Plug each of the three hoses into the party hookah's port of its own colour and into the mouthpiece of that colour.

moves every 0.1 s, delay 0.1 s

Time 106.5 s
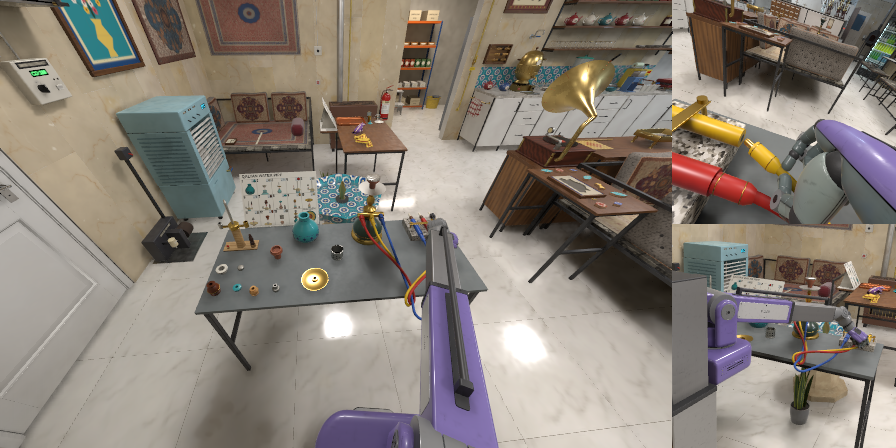C541 R635703450499593536600503497000t517538603i519558606m507533570r492529564l483531557e599652406

R501499505500499500500
R501498505500498500500
R501498504
hold
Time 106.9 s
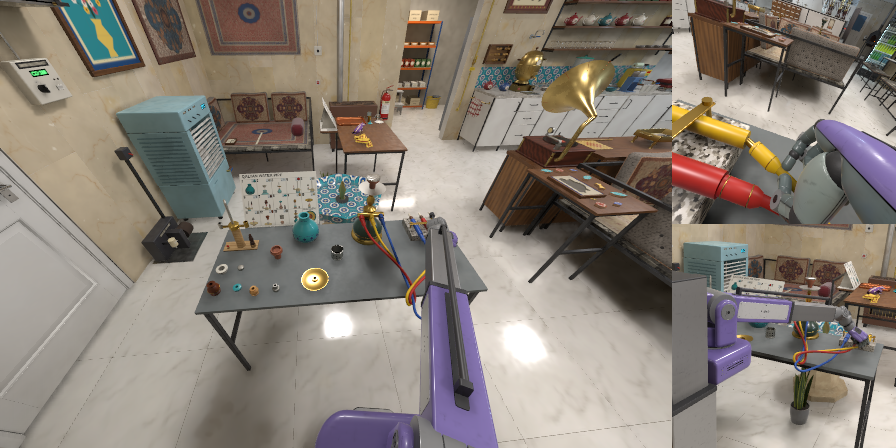C541 R635703451498593536600503498000t517538603i519558606m507533570r492529564l483531557e600652407

R500499501500499500500
hold
hold
hold
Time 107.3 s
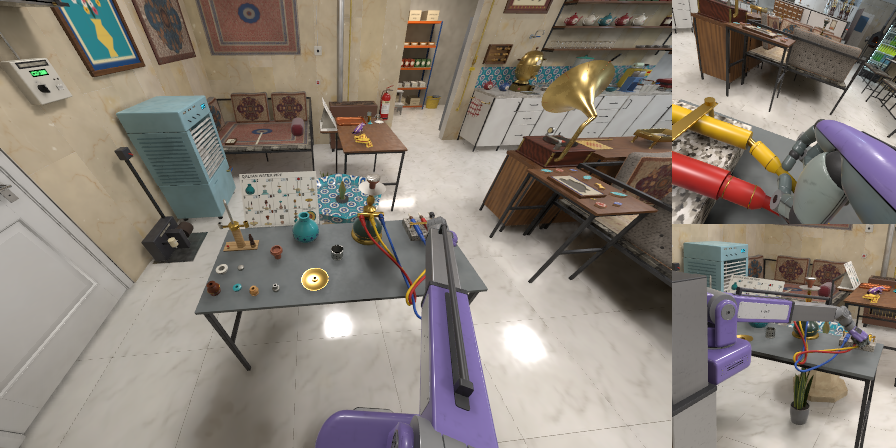C541 R635703452498593536600503499000t517538603i519558606m507533570r492529564l483531557e600652407

R504498500500495500500
R508498499499490499500
R510497500499486500500
R511497501499486500500
